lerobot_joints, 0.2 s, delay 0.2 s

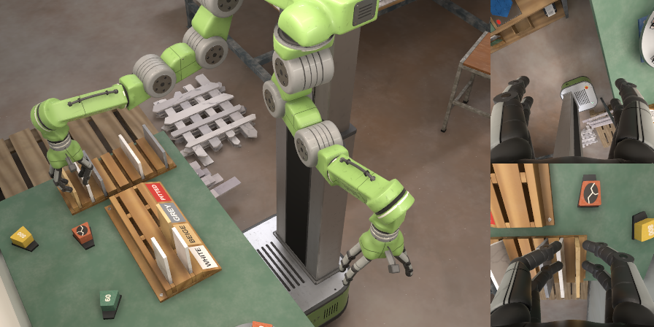R joints -2 19 50 31 46 -125 47, 612 -169 130, -1 3 -100, 100 0 -1, 31, tips 19 -23 146, 18 23 147, -18 23 146, -18 -24 146. L joints 82 -27 96 46 66 -155 140, 135 578 217, 0 0 -100, 91 -41 0, 126, tips 18 74 147, 18 -74 147, -18 -74 147, -18 74 147. Torso joints 812. Base. Camera 775 1119 1447, -34 -59 -73, -85 53 -4
{"right_j1.pos": -2.1, "right_j2.pos": 19.4, "right_j3.pos": 49.9, "right_j4.pos": 30.8, "right_j5.pos": 45.7, "right_j6.pos": -125.1, "right_j7.pos": 46.5, "right_grip.pos": 24, "right_thumb_x.pos": 18.5, "right_thumb_y.pos": -23.2, "right_thumb_z.pos": 146.4, "right_index_x.pos": 18.4, "right_index_y.pos": 23.5, "right_index_z.pos": 146.6, "right_middle_x.pos": -18.4, "right_middle_y.pos": 23.4, "right_middle_z.pos": 146.2, "right_ring_x.pos": -18.4, "right_ring_y.pos": -23.8, "right_ring_z.pos": 146.3, "left_j1.pos": 82.1, "left_j2.pos": -27.3, "left_j3.pos": 96.3, "left_j4.pos": 46.1, "left_j5.pos": 65.8, "left_j6.pos": -154.6, "left_j7.pos": 139.6, "left_grip.pos": 100, "left_thumb_x.pos": 18.4, "left_thumb_y.pos": 74.0, "left_thumb_z.pos": 146.6, "left_index_x.pos": 18.4, "left_index_y.pos": -74.1, "left_index_z.pos": 146.5, "left_middle_x.pos": -18.4, "left_middle_y.pos": -74.1, "left_middle_z.pos": 146.5, "left_ring_x.pos": -18.4, "left_ring_y.pos": 74.1, "left_ring_z.pos": 146.5, "t1.pos": 812.3, "forward.pos": 0.0, "left.pos": 0.0, "turn_left.pos": 0.0}

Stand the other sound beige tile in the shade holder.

{"right_j1.pos": -4.1, "right_j2.pos": 23.5, "right_j3.pos": 44.4, "right_j4.pos": 30.5, "right_j5.pos": 34.5, "right_j6.pos": -122.5, "right_j7.pos": 45.6, "right_grip.pos": 24, "right_thumb_x.pos": 18.5, "right_thumb_y.pos": -23.5, "right_thumb_z.pos": 146.2, "right_index_x.pos": 18.4, "right_index_y.pos": 23.4, "right_index_z.pos": 146.7, "right_middle_x.pos": -18.4, "right_middle_y.pos": 23.5, "right_middle_z.pos": 146.0, "right_ring_x.pos": -18.4, "right_ring_y.pos": -23.8, "right_ring_z.pos": 146.1, "left_j1.pos": 82.2, "left_j2.pos": -27.2, "left_j3.pos": 96.3, "left_j4.pos": 46.0, "left_j5.pos": 65.8, "left_j6.pos": -154.6, "left_j7.pos": 139.6, "left_grip.pos": 100, "left_thumb_x.pos": 18.4, "left_thumb_y.pos": 74.0, "left_thumb_z.pos": 146.6, "left_index_x.pos": 18.4, "left_index_y.pos": -74.1, "left_index_z.pos": 146.5, "left_middle_x.pos": -18.4, "left_middle_y.pos": -74.1, "left_middle_z.pos": 146.5, "left_ring_x.pos": -18.4, "left_ring_y.pos": 74.1, "left_ring_z.pos": 146.5, "t1.pos": 812.3, "forward.pos": 0.0, "left.pos": 0.0, "turn_left.pos": 0.0}
